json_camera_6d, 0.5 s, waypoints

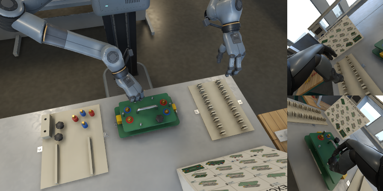R -40 8 796, -2 52 86, 69 62 -36, 14, tips 17 25 123, 25 65 125, 6 45 63, -14 43 56. L 333 -120 736, 3 66 75, -25 -72 64, 67, tips 16 -5 124, 27 -88 125, 6 -88 125, -13 -40 67. Base. Camera 803, 2 -52 -86
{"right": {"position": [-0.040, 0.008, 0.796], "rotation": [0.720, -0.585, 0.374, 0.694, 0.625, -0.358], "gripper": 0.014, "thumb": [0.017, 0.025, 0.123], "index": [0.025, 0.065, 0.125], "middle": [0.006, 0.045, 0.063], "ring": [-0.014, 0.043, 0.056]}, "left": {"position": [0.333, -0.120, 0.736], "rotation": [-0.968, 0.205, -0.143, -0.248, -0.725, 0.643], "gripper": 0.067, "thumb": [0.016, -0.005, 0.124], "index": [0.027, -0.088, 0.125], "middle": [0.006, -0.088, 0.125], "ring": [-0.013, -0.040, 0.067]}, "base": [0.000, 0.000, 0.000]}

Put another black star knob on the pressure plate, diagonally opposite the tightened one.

{"right": {"position": [-0.040, 0.014, 0.806], "rotation": [0.720, -0.585, 0.374, 0.694, 0.625, -0.358], "gripper": 0.000, "thumb": [0.021, 0.041, 0.119], "index": [0.024, 0.049, 0.120], "middle": [0.006, 0.044, 0.064], "ring": [-0.013, 0.043, 0.056]}, "left": {"position": [0.334, -0.120, 0.736], "rotation": [-0.968, 0.205, -0.143, -0.248, -0.725, 0.643], "gripper": 0.067, "thumb": [0.017, -0.005, 0.124], "index": [0.027, -0.088, 0.125], "middle": [0.006, -0.088, 0.125], "ring": [-0.013, -0.040, 0.067]}, "base": [0.000, 0.000, 0.000]}
